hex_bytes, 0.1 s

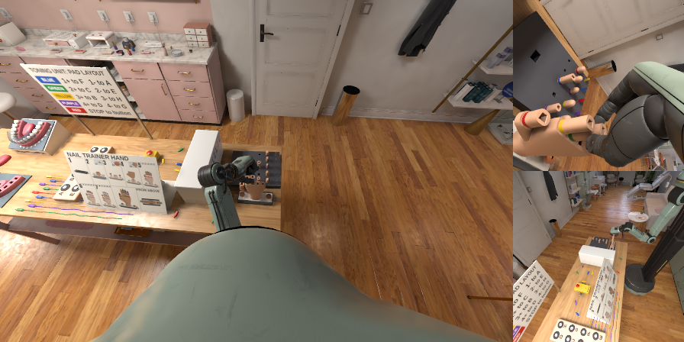R -20 678 440, 48 88 -2, 20 -9 97, 2, tips 18 42 148, 21 72 150, 8 54 75, -13 52 68. Base. Head -6 55. Camera 1723, 0 82 58, 100 0 0

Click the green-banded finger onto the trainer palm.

800800800800800800FFF7E37FC7FF800800800800800800800800800800800800800800
